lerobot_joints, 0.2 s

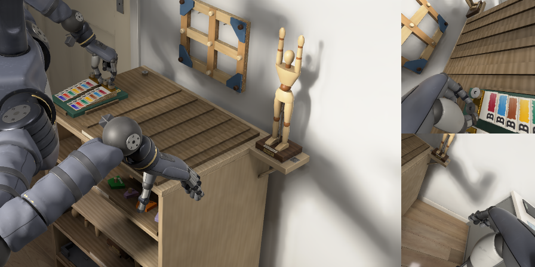R joints 107 108 -83 137 -83 74 -169, 341 -360 257, 0 0 -100, 94 34 0, 96, tips 15 -12 123, 21 106 124, 4 106 125, -13 107 122, -28 104 102. L joints 37 118 -79 109 -25 23 105, 308 544 78, 0 0 -100, -94 33 0, 7, tips 16 -31 124, 16 -62 125, 6 -44 63, -10 -41 57, -22 -42 52. Torso joints 643. Base. Camera 126 -1453 1109, 21 82 -53, 97 -23 4
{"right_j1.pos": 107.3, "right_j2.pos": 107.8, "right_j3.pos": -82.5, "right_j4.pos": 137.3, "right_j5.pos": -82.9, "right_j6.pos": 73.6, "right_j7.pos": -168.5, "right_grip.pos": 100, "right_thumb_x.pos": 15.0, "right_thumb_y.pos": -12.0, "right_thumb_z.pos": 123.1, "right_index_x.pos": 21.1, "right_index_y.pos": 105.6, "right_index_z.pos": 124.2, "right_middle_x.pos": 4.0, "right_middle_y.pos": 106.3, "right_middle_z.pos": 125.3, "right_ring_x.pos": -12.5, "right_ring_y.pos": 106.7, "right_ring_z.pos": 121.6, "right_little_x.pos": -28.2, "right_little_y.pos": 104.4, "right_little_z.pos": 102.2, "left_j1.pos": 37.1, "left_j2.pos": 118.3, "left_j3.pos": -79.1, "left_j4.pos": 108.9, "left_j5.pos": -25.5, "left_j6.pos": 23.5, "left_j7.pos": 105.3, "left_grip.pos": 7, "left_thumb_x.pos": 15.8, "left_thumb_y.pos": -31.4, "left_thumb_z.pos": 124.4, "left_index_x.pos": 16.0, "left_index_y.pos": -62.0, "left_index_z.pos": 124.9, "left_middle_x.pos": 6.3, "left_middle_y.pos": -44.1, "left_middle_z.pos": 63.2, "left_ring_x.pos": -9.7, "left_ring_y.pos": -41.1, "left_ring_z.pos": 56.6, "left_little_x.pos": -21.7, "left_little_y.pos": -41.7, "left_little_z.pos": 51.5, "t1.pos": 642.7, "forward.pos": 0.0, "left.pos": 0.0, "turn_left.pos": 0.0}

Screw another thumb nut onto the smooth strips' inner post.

{"right_j1.pos": 107.3, "right_j2.pos": 107.8, "right_j3.pos": -82.6, "right_j4.pos": 137.3, "right_j5.pos": -82.9, "right_j6.pos": 73.5, "right_j7.pos": -168.5, "right_grip.pos": 100, "right_thumb_x.pos": 14.9, "right_thumb_y.pos": -12.0, "right_thumb_z.pos": 123.1, "right_index_x.pos": 21.1, "right_index_y.pos": 105.6, "right_index_z.pos": 124.3, "right_middle_x.pos": 3.9, "right_middle_y.pos": 106.3, "right_middle_z.pos": 125.3, "right_ring_x.pos": -12.6, "right_ring_y.pos": 106.7, "right_ring_z.pos": 121.6, "right_little_x.pos": -28.2, "right_little_y.pos": 104.3, "right_little_z.pos": 102.2, "left_j1.pos": 36.9, "left_j2.pos": 118.3, "left_j3.pos": -78.9, "left_j4.pos": 109.0, "left_j5.pos": -25.4, "left_j6.pos": 23.3, "left_j7.pos": 105.5, "left_grip.pos": 0, "left_thumb_x.pos": 16.8, "left_thumb_y.pos": -39.4, "left_thumb_z.pos": 122.4, "left_index_x.pos": 17.0, "left_index_y.pos": -55.0, "left_index_z.pos": 122.9, "left_middle_x.pos": 6.3, "left_middle_y.pos": -44.8, "left_middle_z.pos": 62.5, "left_ring_x.pos": -10.5, "left_ring_y.pos": -41.8, "left_ring_z.pos": 56.0, "left_little_x.pos": -21.4, "left_little_y.pos": -41.7, "left_little_z.pos": 51.4, "t1.pos": 642.8, "forward.pos": -0.1, "left.pos": 0.0, "turn_left.pos": 0.0}
